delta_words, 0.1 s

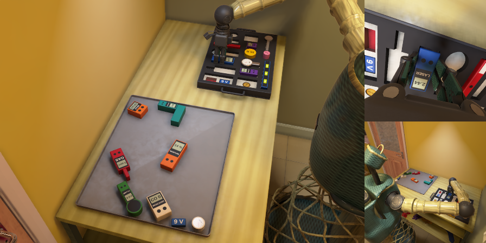R 184 1044 1396, 0 100 0, 24 0 97, 44. Base. Camera 1899, 0 73 68, 100 0 0

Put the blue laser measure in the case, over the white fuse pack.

R away 1 tipaway 0 open 10 B500500500
